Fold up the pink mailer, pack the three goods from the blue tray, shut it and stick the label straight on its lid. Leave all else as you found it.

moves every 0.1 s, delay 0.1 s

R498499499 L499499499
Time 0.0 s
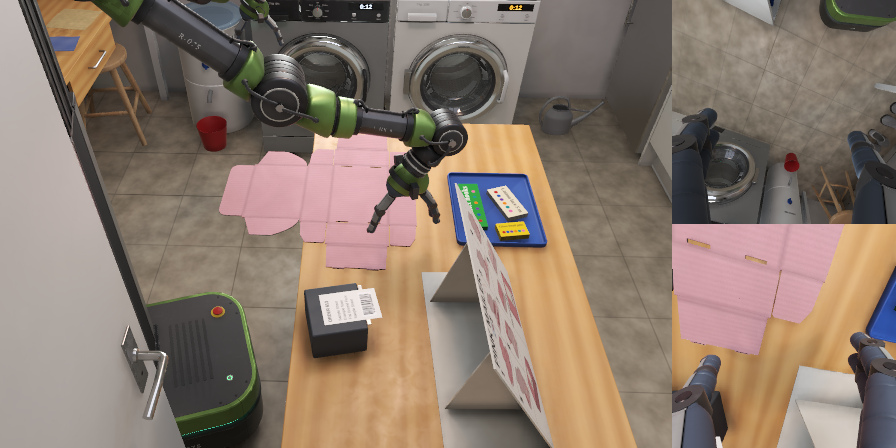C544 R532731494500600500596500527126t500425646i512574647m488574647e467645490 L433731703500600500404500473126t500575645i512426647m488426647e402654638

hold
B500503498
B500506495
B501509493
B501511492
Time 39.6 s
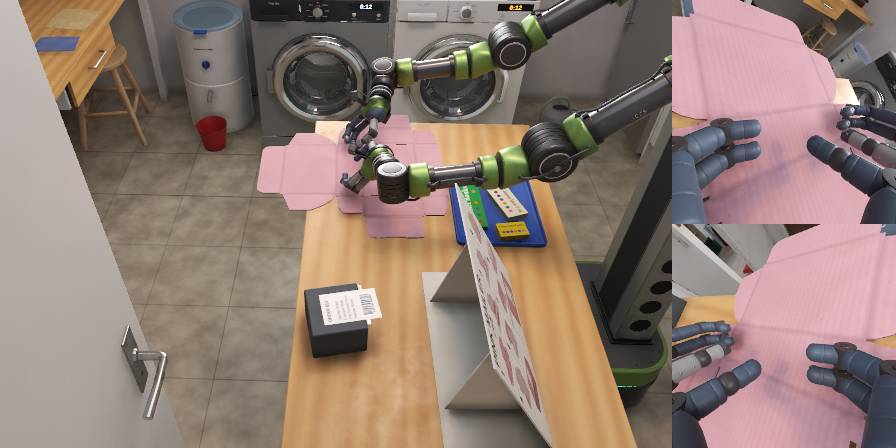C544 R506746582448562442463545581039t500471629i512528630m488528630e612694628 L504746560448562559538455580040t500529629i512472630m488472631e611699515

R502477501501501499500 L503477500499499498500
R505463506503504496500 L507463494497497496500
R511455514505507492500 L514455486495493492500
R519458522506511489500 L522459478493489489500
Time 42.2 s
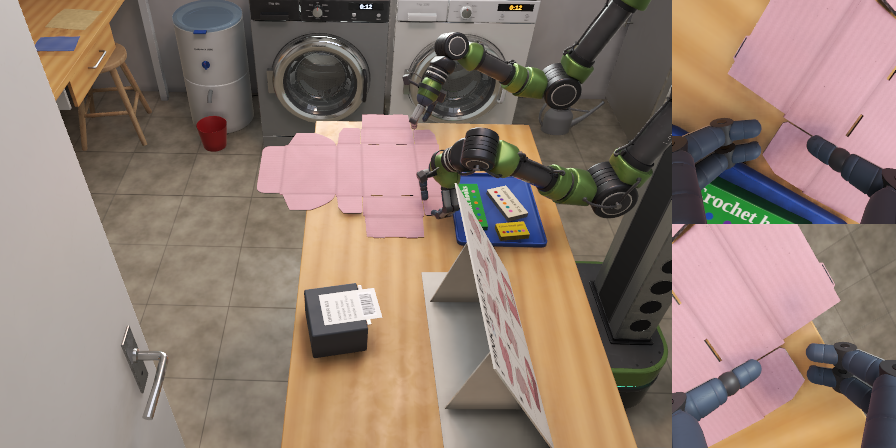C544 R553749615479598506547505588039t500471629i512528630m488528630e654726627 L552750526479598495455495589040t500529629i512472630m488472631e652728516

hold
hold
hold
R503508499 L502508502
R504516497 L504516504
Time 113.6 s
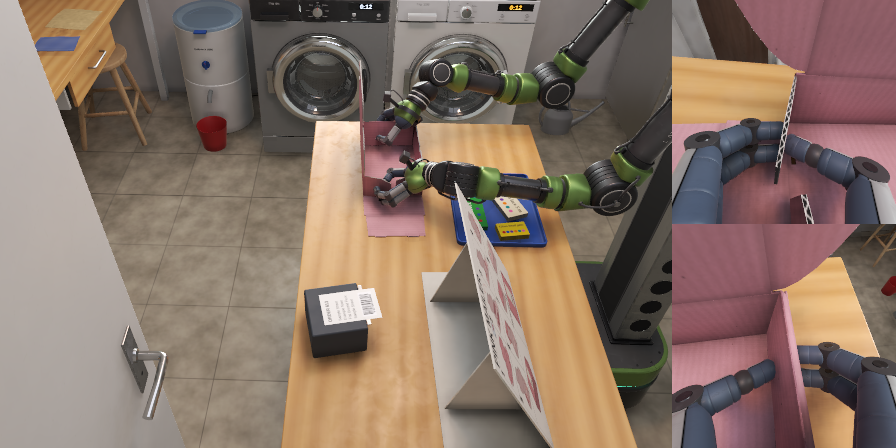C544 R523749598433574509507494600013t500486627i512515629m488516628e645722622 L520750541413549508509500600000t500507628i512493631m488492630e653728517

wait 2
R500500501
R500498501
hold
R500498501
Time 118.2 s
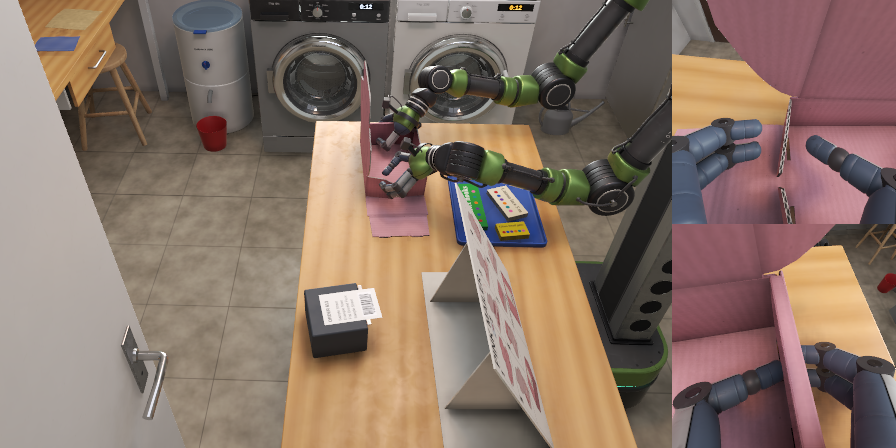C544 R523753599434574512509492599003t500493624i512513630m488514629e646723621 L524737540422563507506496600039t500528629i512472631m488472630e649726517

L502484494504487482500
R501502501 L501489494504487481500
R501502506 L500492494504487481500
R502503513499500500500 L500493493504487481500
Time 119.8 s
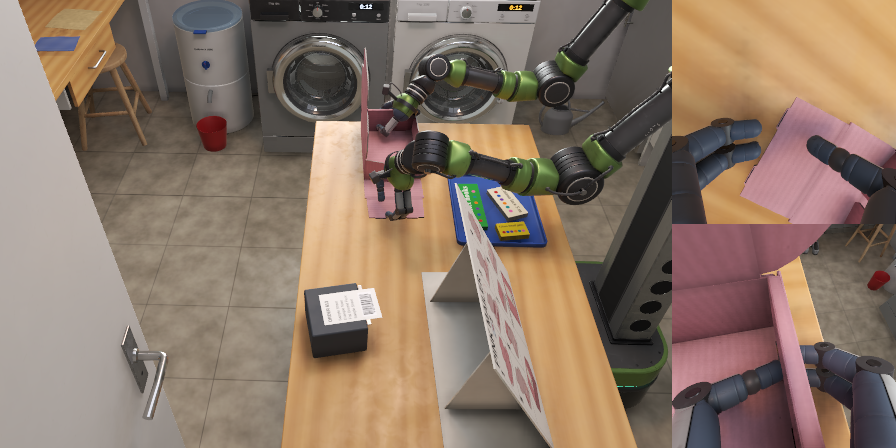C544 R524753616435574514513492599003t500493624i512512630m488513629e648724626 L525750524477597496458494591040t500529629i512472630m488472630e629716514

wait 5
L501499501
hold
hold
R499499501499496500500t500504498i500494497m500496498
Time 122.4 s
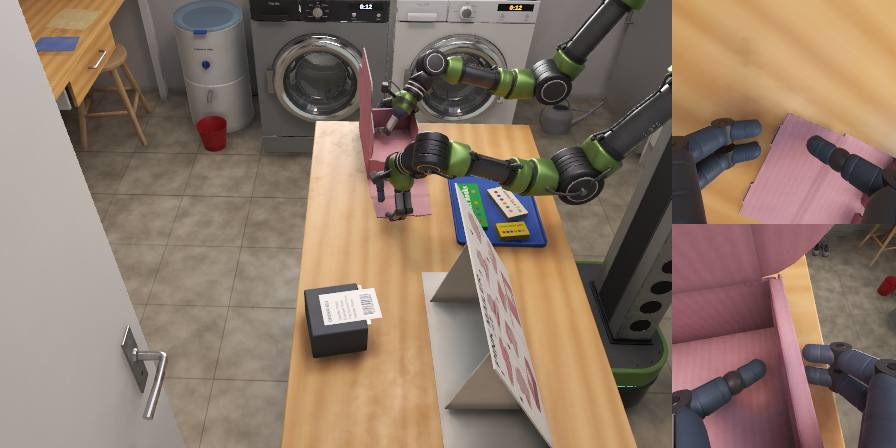C544 R523752616433574508505494600032t500475629i512524630m488524631e647723628 L525750524477597496458494591040t500529629i512472630m488472630e629716514

R502480500
R501460500t500503499i500498500m500498499
R501445500t500500501i500500501m500499500
R501443499499500499500t500502500i500499500m500498500
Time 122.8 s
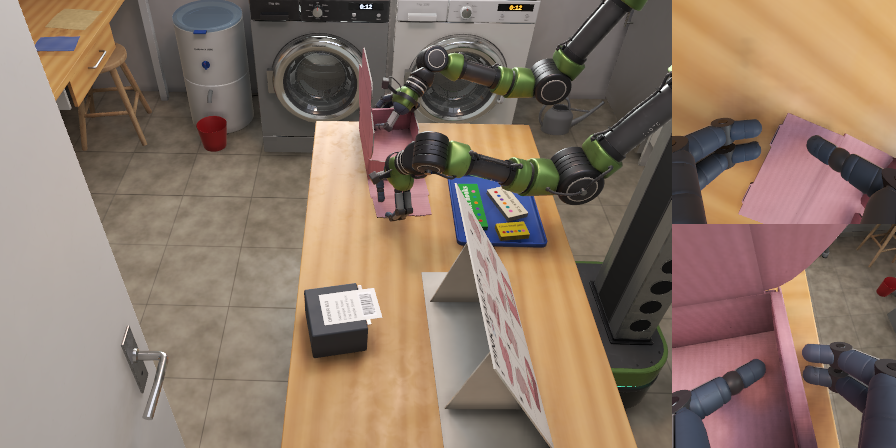C544 R523745616433574508505494600030t500476629i512524630m488523630e645722628 L525750524477597496458494591040t500529629i512472630m488472630e629716514

R504449493497498496500t500500501m500500501
R506457486494497492500i500499500
R509471478491495488500
R510483473488494486500
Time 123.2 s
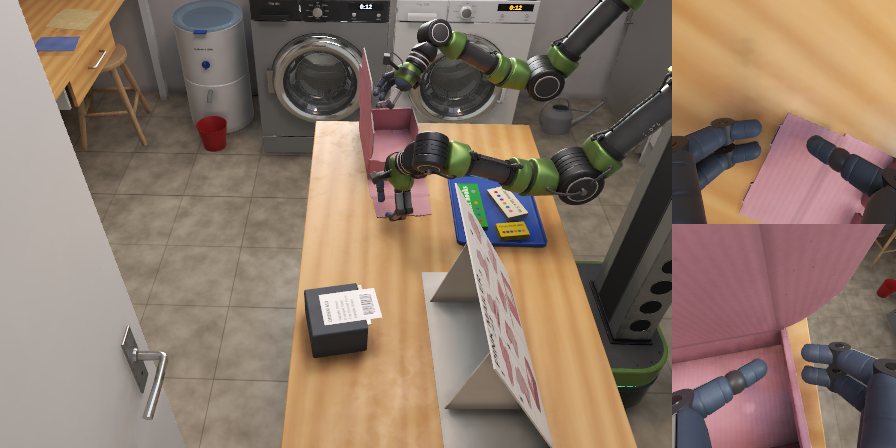C544 R525727612439579502502499600030t500476630i512523631m488523631e638718628 L525750524477597496458494591040t500529629i512472630m488472630e629716514

R511493470487493484500
R511497470486492484500
R512499470486492484500
R512500471486492484500
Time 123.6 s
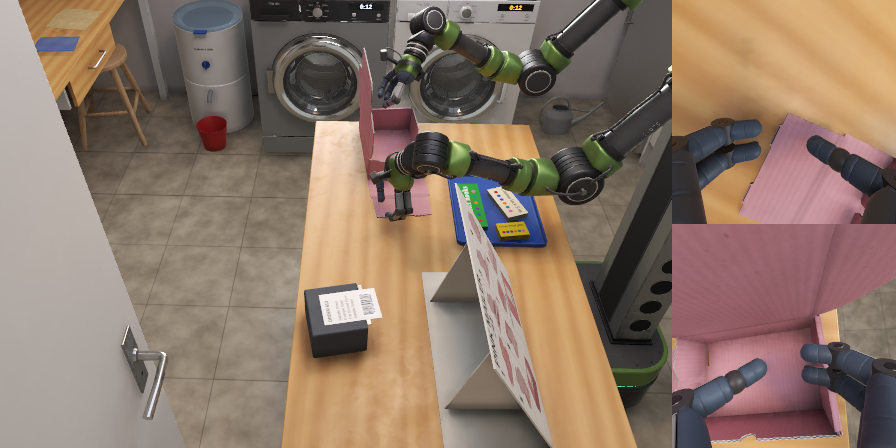C544 R528725601455588484495516599030t500476630i512523631m488523631e632714627 L525750524477597496458494591040t500529629i512472630m488472630e629716514

R512506471487493484500
R510514474488494485500
R508530481491495489500
R505544489494497494500
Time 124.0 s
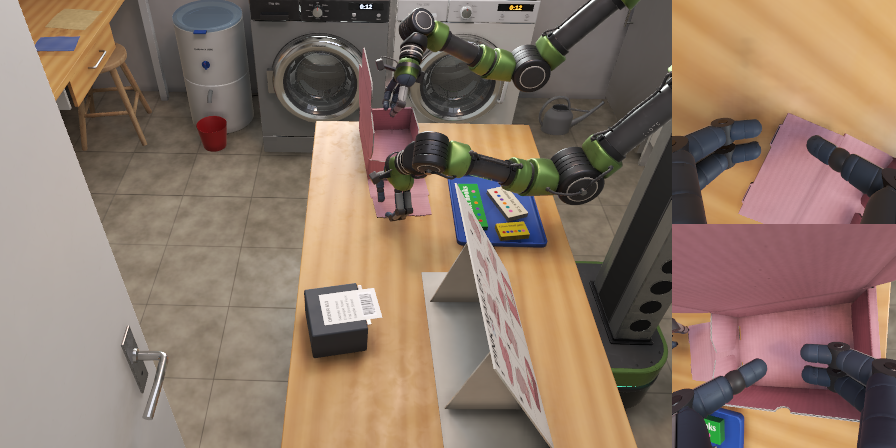C544 R532729592472591469492529595030t500476630i512523631m488523631e628711627 L525750524477597496458494591040t500529629i512472630m488472630e629716514

R503553497
R502553500499499499500
R502537502
R502519501
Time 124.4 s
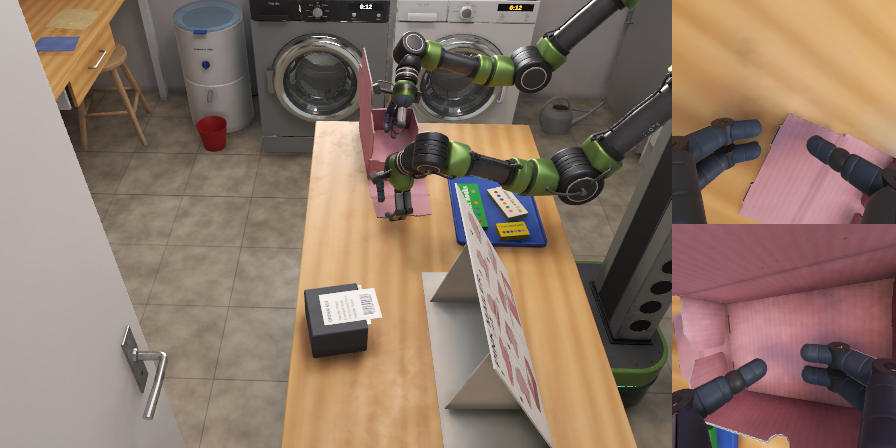C544 R533746590476591465491533594030t500476630i512523631m488523631e630713627 L525750524477597496458494591040t500529629i512472630m488472630e629716514

hold
hold
hold
R501506505500497500500t500505500i500496500m500495500 L506499501500497500500
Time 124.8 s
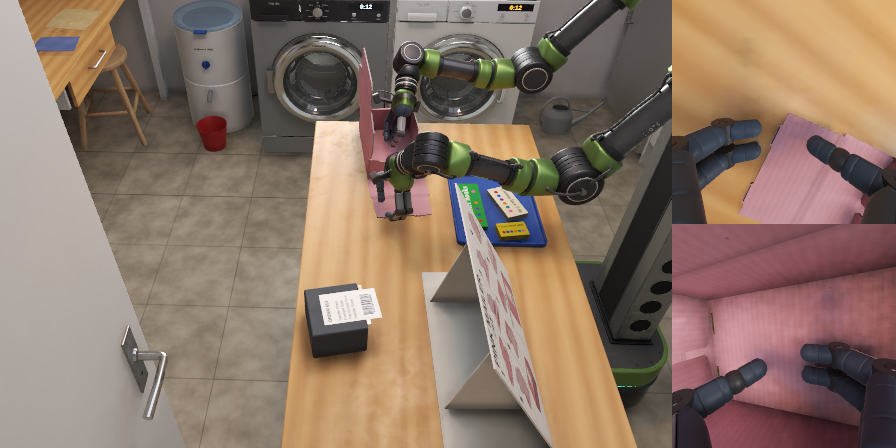C544 R533749590476591466491533594030t500476630i512523631m488523631e631713627 L525750524477597496458494591040t500529629i512472630m488472630e629716514

R502512509500494500500i500495500 L512501502500494500500
R502515509500494500500t500506500i500495500m500494500 L517506503500492500500
R502515505500496500500t500506500i500495500m500494500 L518512504500491500500
R502514502t500505500i500495500m500495500 L514515503500493500500
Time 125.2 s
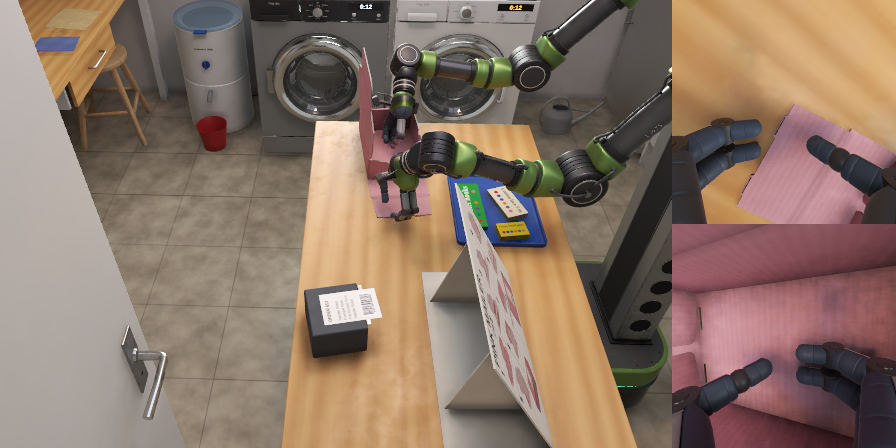C544 R533753593478591464485533593017t500482630i512518631m488515630e629712628 L529752525478597494451494587040t500529629i512472630m488472630e635719515

R502517499t500501500i500499500m500501501 L507514503
R502518498t500504498i500497499m500499500 L501510504
Rt500507496i500495498m500498500 L499506506
Rt500508495i500494497m500498501 L498503509
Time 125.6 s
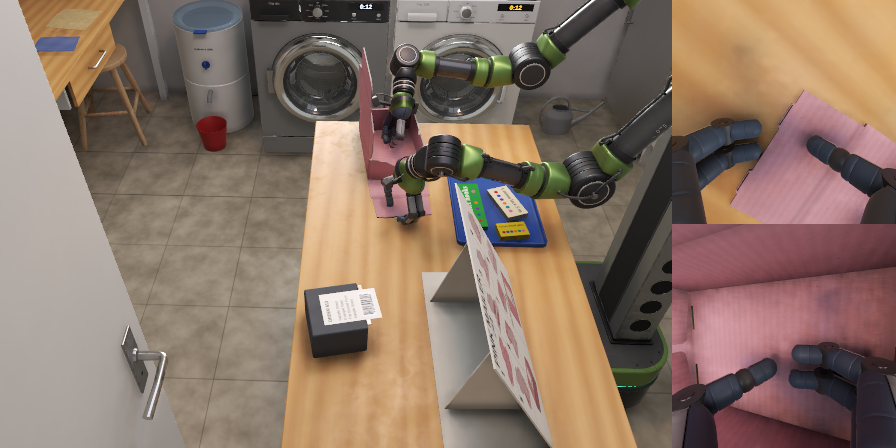C544 R533754594478591466485531594007t500488628i512514630m488510626e628711628 L531755526478597493448494585040t500529629i512472630m488472630e637720516

Rt500505497i500496498m500499503 L498502510
Rt500495503i500501502m500504505 L499502508m500500502
Rt500494504m500505506
Rm500506507 Lm500504501
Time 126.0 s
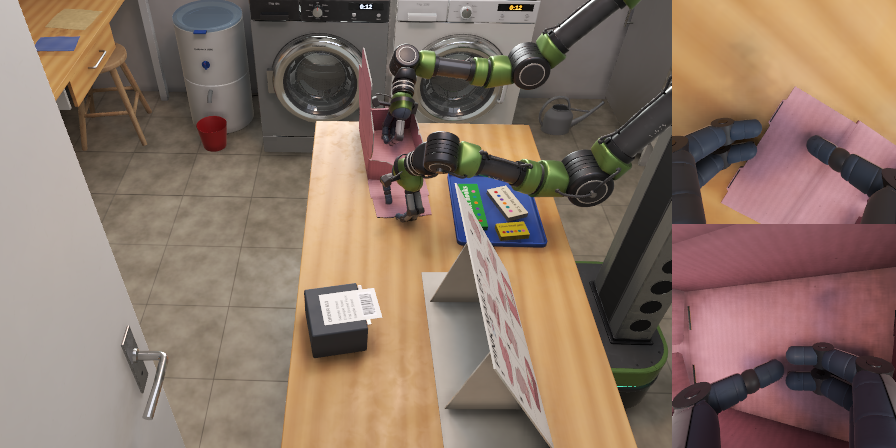C544 R533754594478592467485530594005t500488628i512512630m488509625e628711628 L531755528478597493448494585042t500529629i512472630m488468630e636720517

R503514495m500506508 Lm500505501
Ri500501500m500507509 Lm500506501
Rm500508510
Rm500509509 L501502504498500500500m500507500
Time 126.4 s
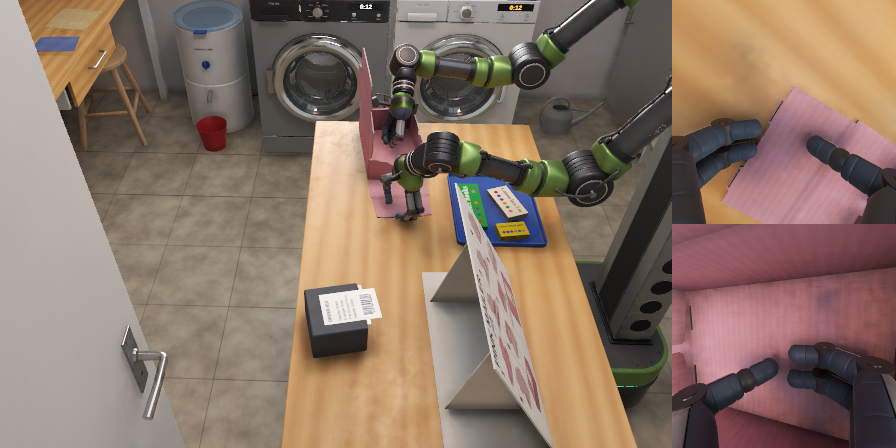C544 R533753594478592467485530594008t500486629i512513631m488510629e628711628 L531754528478597493448495585042t500529629i512472630m488469631e636720517

Rm500509509 L500499505492499499500m500507500
L500496506488499499500m500508500
Rm500509507 L500493506487499499500
Rm500509507 L500489506489499499500m500510497
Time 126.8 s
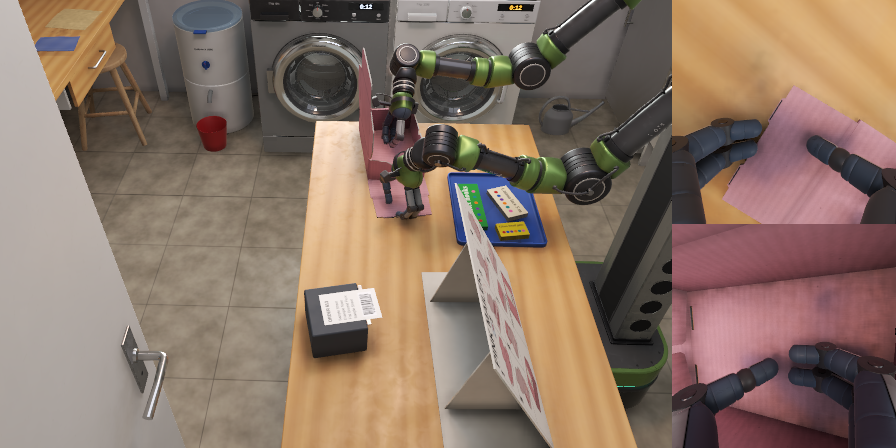C544 R533753594478592467485530594008t500486629i512513631m488510631e628711628 L531753529479596480448506585042t500529629i512472630m488468634e635720519

Rm500510507 L500486507493499500500
L500484508m500511495
Rm500510507 L500484510501500500500m500512494
Rm500510507 L500484512504500500500m500513494
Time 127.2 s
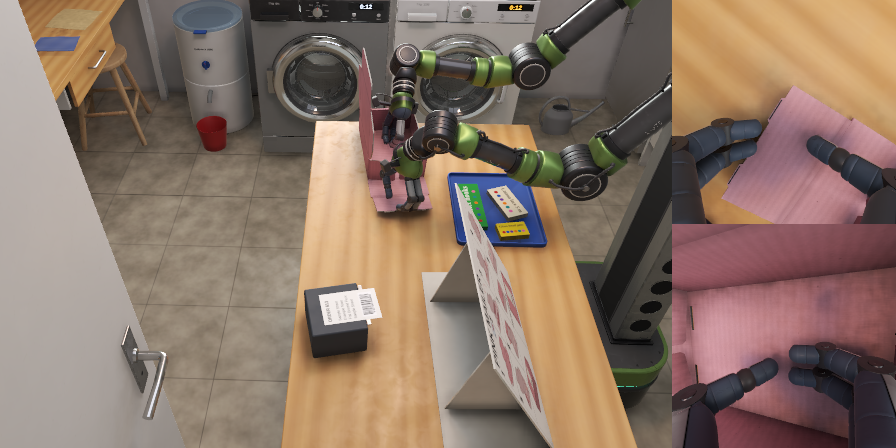C544 R533753594478592467485530594009t500486629i512513631m488511631e628711628 L531749530478595476448510585042t500529629i512472630m488468633e634719521

Rm500511507 L500484514507500500500m500513493
L500485515508499500500m500514493
L500487516510499500500m500515493
L500491515509499500500m500515494
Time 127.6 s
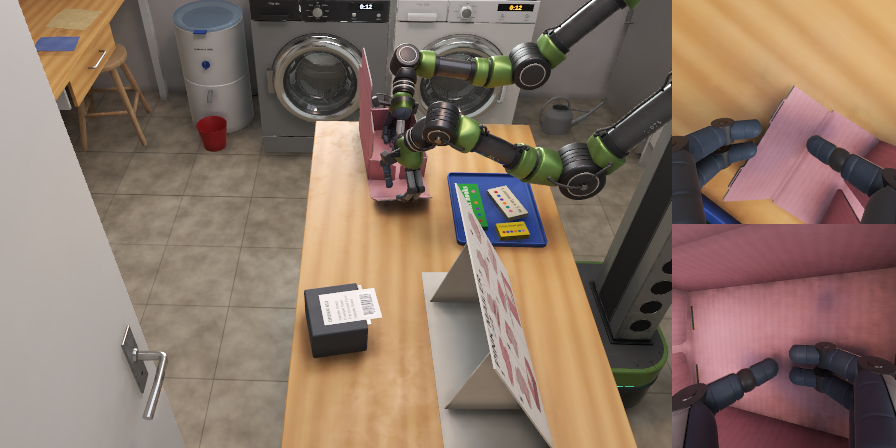C544 R533753594478592467485530594009t500486629i512513631m488512631e628711628 L531742533478596484448503586041t500529629i512472630m488470630e632718521

Rm500511507 Lm500514495
hold
Lm500509500
Lm500505502
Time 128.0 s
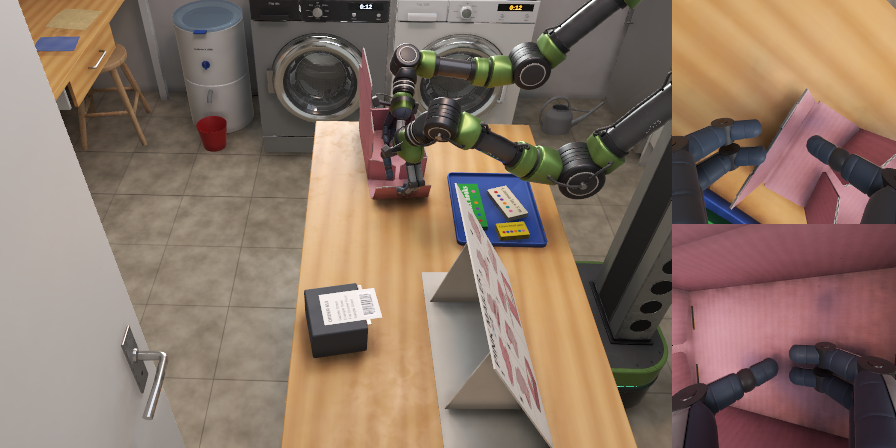C544 R533753594478592467485530594009t500486629i512513631m488511631e628711628 L531741536478597488448499586036t500529629i512472630m488479624e632717521

Lm500502504
Rm500512507 Lm500494504
Rm500513507 Lm500491504
L499500499
